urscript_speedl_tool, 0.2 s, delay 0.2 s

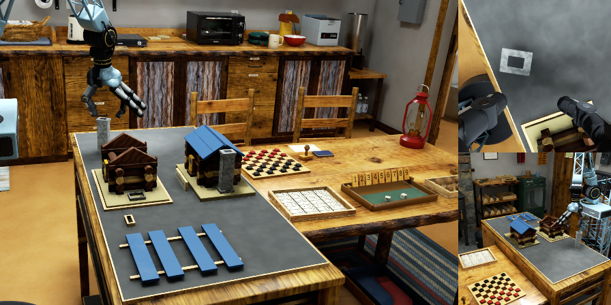R -403 510 1667, 2 99 17, 100 -2 -2, 64, tips 0 -48 176, 30 124 157, 0 40 178, -30 124 157. Camera 1564, 2 36 93, 100 -7 0

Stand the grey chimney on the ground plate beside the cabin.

speedl(in_tool([0.073, -0.053, 0.019, -0.02, -0.01, 0.14]), a=5)
rq_move(156)
set_thumb([0.000, -0.001, 0.005])
set_index([0.000, 0.012, -0.012])
set_middle([0.000, 0.045, 0.011])
set_ring([0.000, 0.012, -0.007])
